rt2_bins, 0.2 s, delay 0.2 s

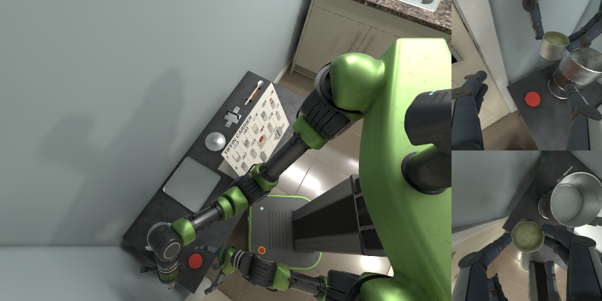R 544 199 1020, 18 4 -98, 18 -98 0, 47, tips 0 -32 145, 12 32 146, -12 32 147. L 435 204 982, 77 36 -52, 42 -91 0, 126, tips 0 73 146, 12 -72 147, -12 -72 147. Base. Camera 316 123 1937, 6 -38 -92, -100 -5 -4

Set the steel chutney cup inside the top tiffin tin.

0 135 119 128 128 128 128 191 128 128 128 128 128 128 128 128 128 128 128 128 128 128 128 0 128 128 128 128 128 128 128 128 128 128 128 128
